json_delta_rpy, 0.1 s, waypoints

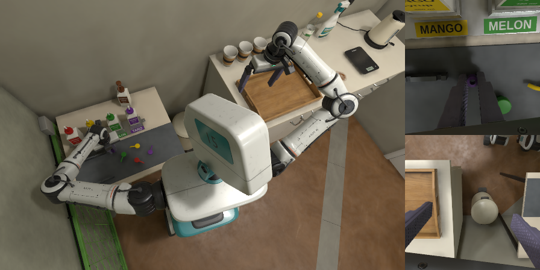R 360 -289 521, 0 0 -100, 0 100 0, 128. L 422 398 28, 0 0 -100, 24 -97 0, 16. Base. Camera -61 159 1231, 34 -22 -91, -29 -95 12

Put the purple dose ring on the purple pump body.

{"right": {"position": {"x": 0.0, "y": -0.5, "z": 0.1}}, "left": {"position": {"x": 12.0, "y": -12.5, "z": 52.2}, "grip": 0.09}, "base": {"forward": -0.2, "left": 0.0, "turn_left": 0.0}}
